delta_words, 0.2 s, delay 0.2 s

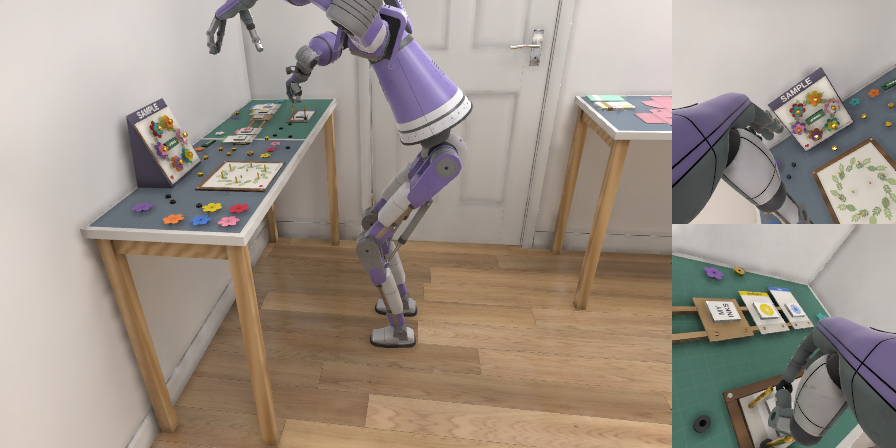R -194 475 1926, -2 100 4, -53 -4 85, 3, tips 18 33 106, 18 59 108, 6 44 64, -11 42 57. L -265 166 1286, 0 100 0, 99 0 -16, 96, tips 15 12 123, 21 -106 124, 4 -106 125, -13 -107 122. Base. Camera 1346, -2 48 88, 100 5 0

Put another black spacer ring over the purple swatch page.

R left 5 down 5 near 4 tipnear 1 close 3t500501499i501495498m500500500r500500500 L right 0 B500500500
